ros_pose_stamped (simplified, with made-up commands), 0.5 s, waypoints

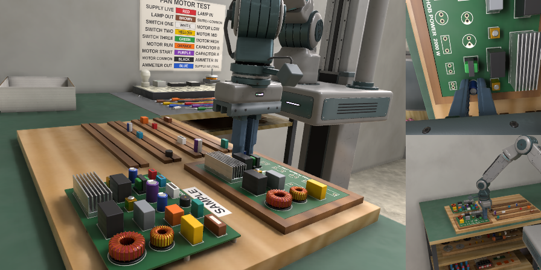R 482 357 45, 1 -1 -100, 99 14 1, 10. Camera 784 785 216, -45 -86 -26, -89 45 6
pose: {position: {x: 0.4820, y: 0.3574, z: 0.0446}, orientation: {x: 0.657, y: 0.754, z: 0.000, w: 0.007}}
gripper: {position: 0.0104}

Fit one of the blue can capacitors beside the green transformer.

pose: {position: {x: 0.4822, y: 0.3578, z: 0.0434}, orientation: {x: 0.657, y: 0.754, z: -0.002, w: 0.004}}
gripper: {position: 0.0204}
